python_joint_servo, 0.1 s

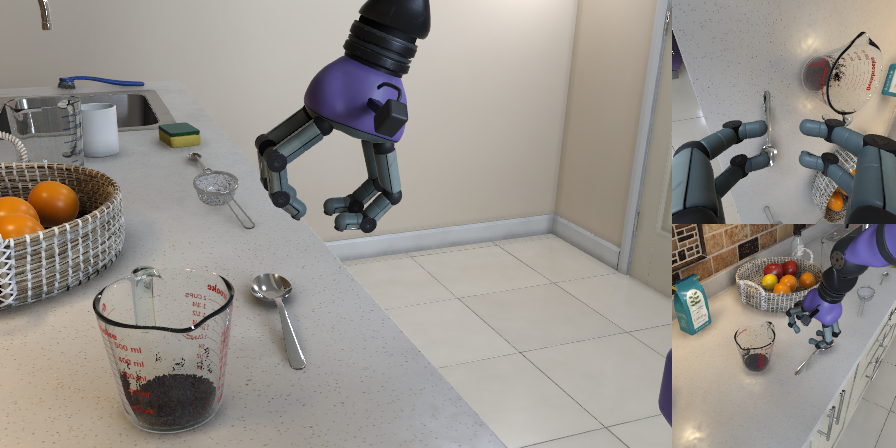R joints 58 11 34 115 -4 35 -20, 499 -200 148, 36 -9 -93, 93 -1 36, 29, tips 18 -23 131, 18 23 131, -18 23 131, -18 -23 131. Torso joints 537. Camera 685 404 374, -31 -89 -34, -94 33 0
arm.servo_j([1.005, 0.191, 0.600, 2.001, -0.071, 0.611, -0.357])
arm.gripper.move(0.029)
arm.move_thumb(0.018, -0.023, 0.131)
arm.move_index(0.018, 0.023, 0.131)
arm.move_middle(-0.018, 0.023, 0.131)
arm.move_ring(-0.018, -0.023, 0.131)
torso.move(0.537)

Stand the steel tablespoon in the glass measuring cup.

arm.servo_j([0.809, 0.311, 0.456, 1.982, -0.370, 0.588, -0.055])
arm.gripper.move(0.030)
arm.move_index(0.018, 0.022, 0.131)
arm.move_middle(-0.018, 0.022, 0.131)
arm.move_ring(-0.018, -0.022, 0.131)
